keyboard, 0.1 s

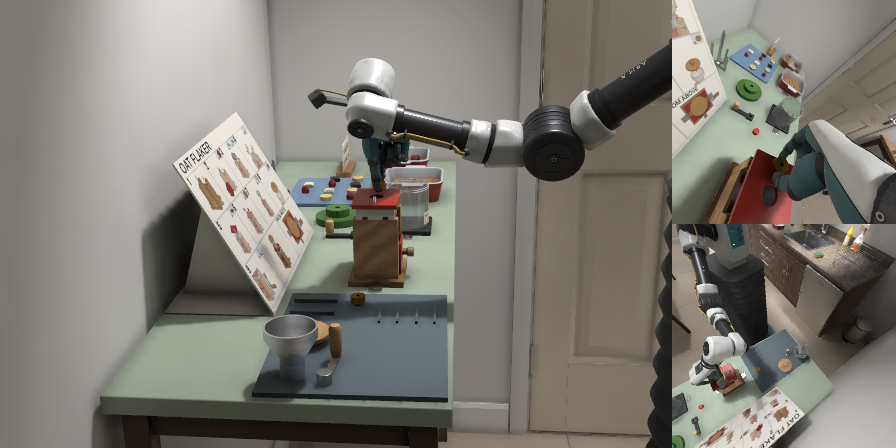R 63 440 1548, 0 100 -1, 27 1 96, 9, tips 13 30 124, 16 63 125, 7 45 63, -10 42 56, -22 42 51. Base. Camera 609, -1 32 95, 100 4 0

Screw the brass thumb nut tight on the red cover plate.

> s1 e3 x9
